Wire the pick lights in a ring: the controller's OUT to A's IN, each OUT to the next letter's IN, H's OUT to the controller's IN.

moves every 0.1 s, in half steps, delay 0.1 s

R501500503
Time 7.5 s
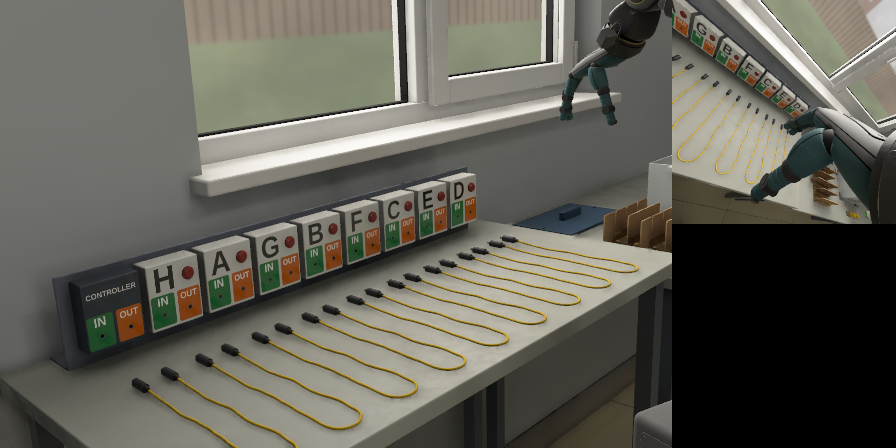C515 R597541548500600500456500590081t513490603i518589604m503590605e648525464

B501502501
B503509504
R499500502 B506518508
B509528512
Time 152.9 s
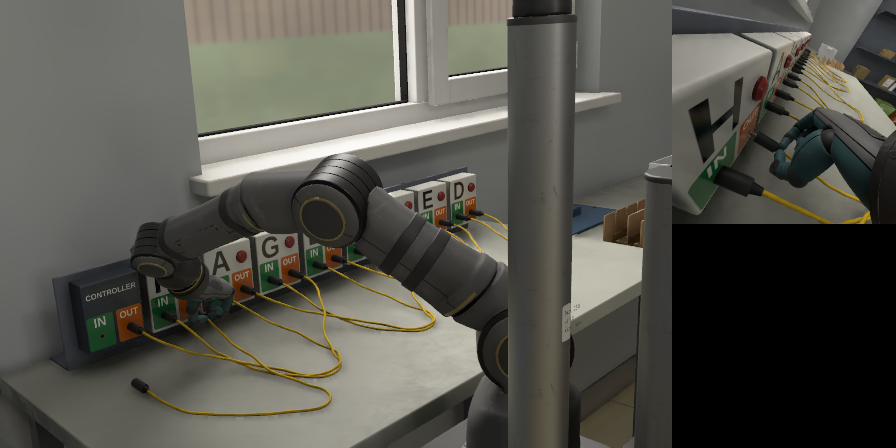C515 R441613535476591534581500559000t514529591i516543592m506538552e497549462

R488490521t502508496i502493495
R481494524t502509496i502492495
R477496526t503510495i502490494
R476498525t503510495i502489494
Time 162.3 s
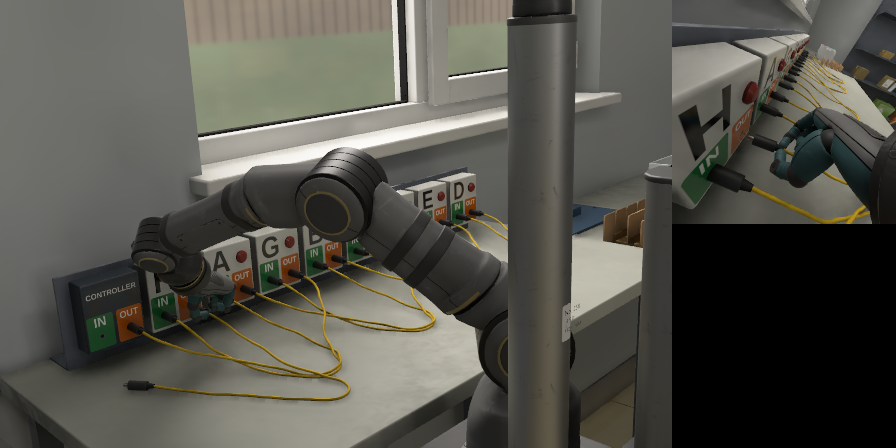C515 R443611533476591534581500559000t514530591i516544592m505538553e499547460

R494498510
R492500509
R491502511
R490502508
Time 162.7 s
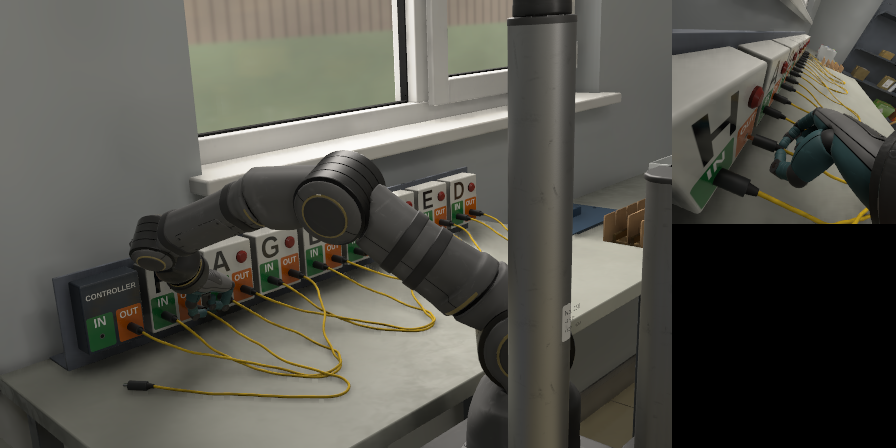C515 R441611534476591534581499559000t514530591i516544592m505538553e498548461

hold
Rt501506497i501494497
Rt502507497i502493496
Rt502508496i502492495
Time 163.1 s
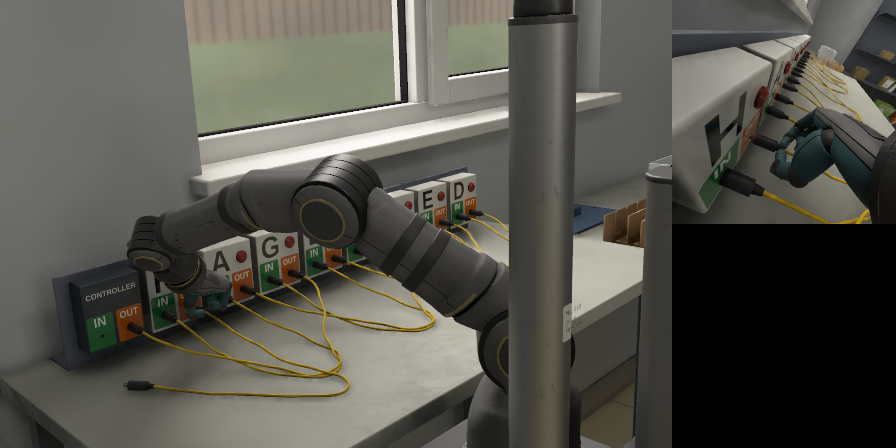C515 R441611535476591534581499559000t513530590i516544592m505538553e497550462

Rt502509496i501491495
Rt502510495i500490494
R497500505t502511494i501489493
R491500511
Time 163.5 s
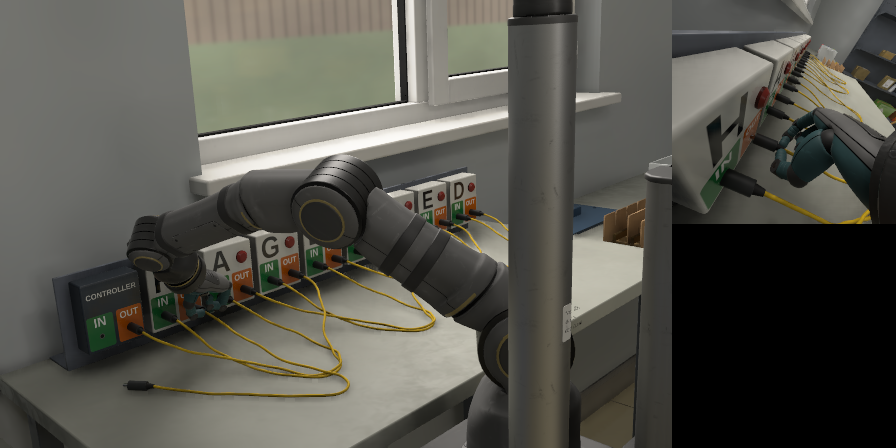C515 R440611535476591534581500559000t514531590i516544591m505538553e497550462

R486500515
R481500519
R483500518
R486500515
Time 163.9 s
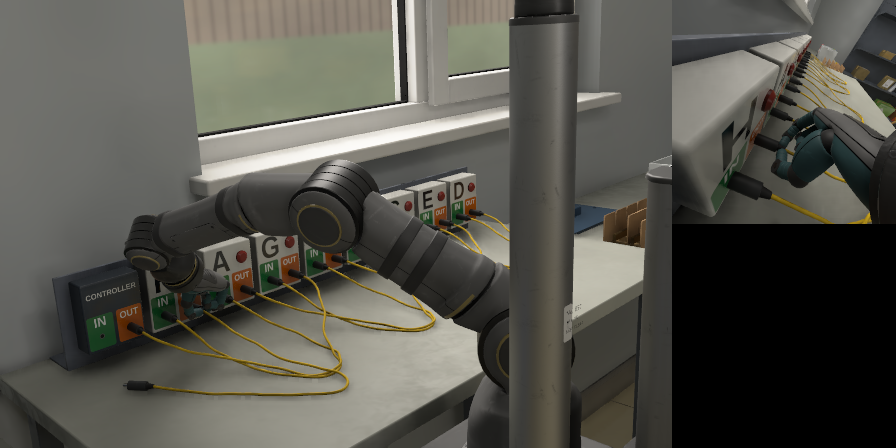C515 R439611536476591534581500559000t513531590i517544591m505538553e496551463

hold
hold
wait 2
R495498509t503509496i501491495
R499498502t502502498i500499498m500499504
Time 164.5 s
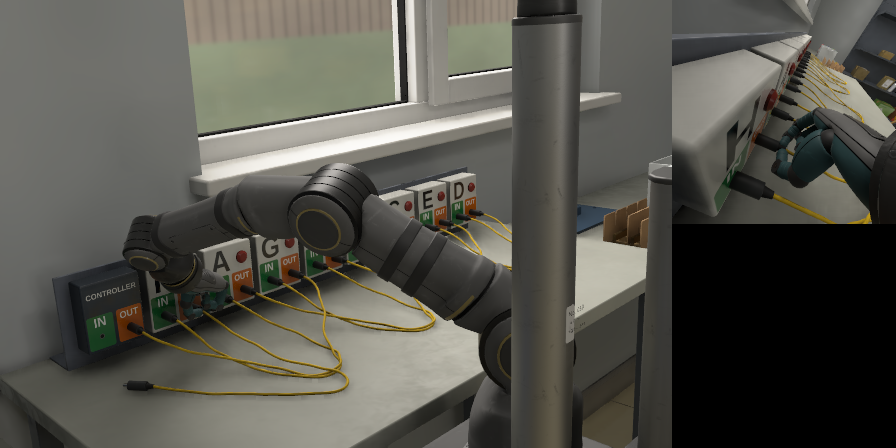C515 R439611536476591534581499559000t513531590i517544591m505538553e495553463

R503498499t502495500i499508500m500498507
R508496495t501492502i498511501m500500506
R511488493t502491502i498511500m500500505
R514478485498498499500t501493501i499506500m500500504
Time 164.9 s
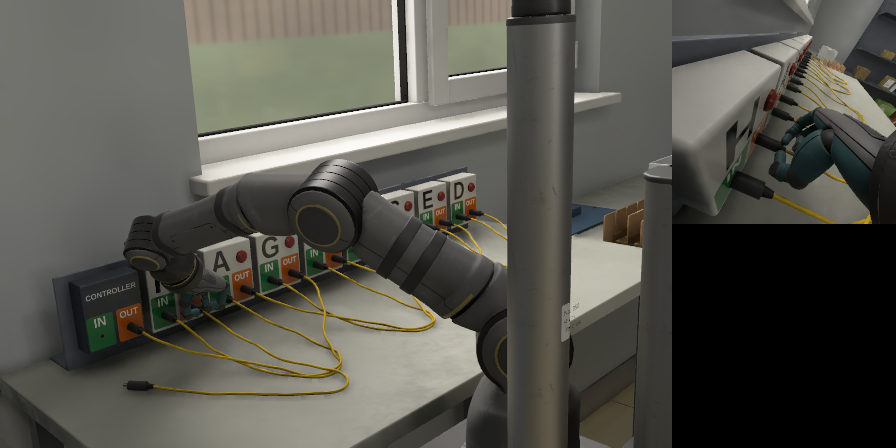C515 R439611536475591534581500559006t514526590i515552592m505537559e496551463

R515466474500488500500t500498500m500500503
R516460461499476502500
R516464442501464503500
R513472424501456503500
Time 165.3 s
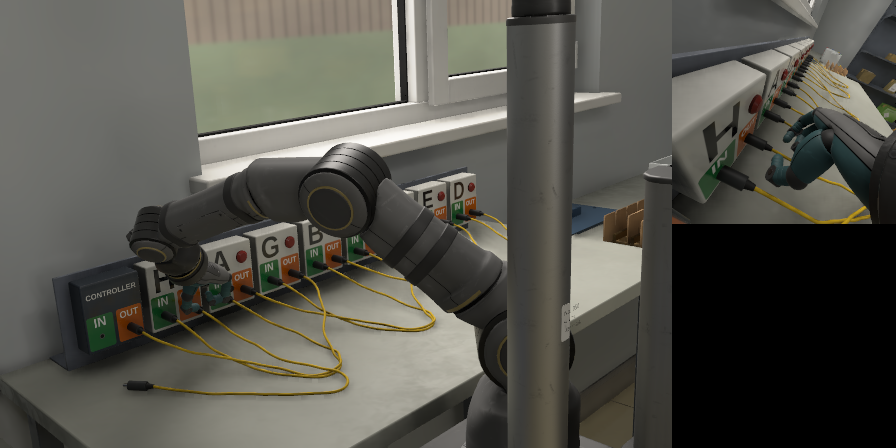C515 R441606532473591532576500565011t514522591i515556591m505537562e500546460

R508484412501452503500
R503490409501450503500
R501496412501450503500
R499498420501450503500
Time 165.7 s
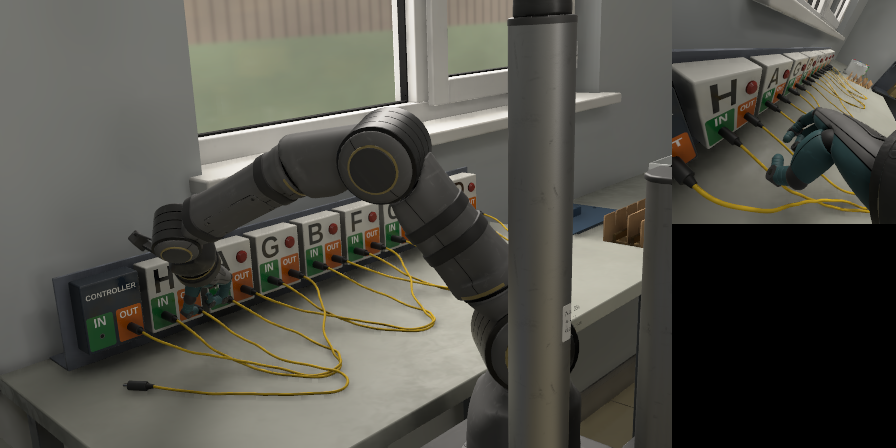C515 R442603519464590525558500581011t514523591i515556591m505537562e511536453

R501498433501450503500
R500498449501452503500
R502498466501462503500
hold
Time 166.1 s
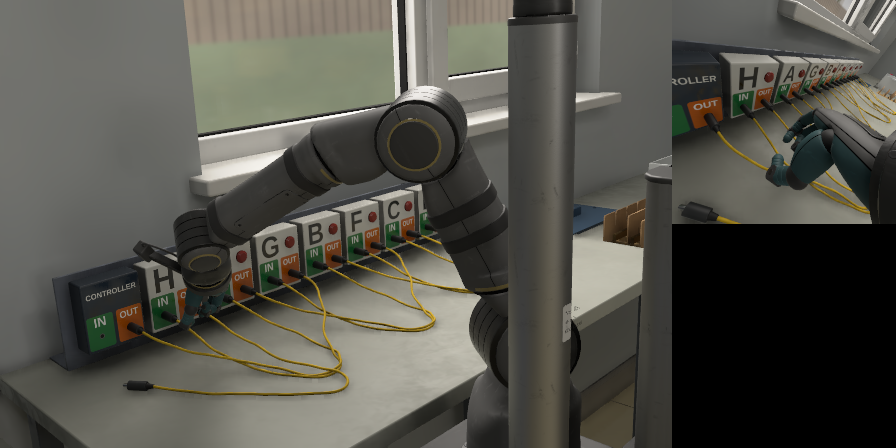C515 R442603508457589516535500594011t514523591i515556591m505537562e520530451

R500500493500490500500
hold
hold
hold
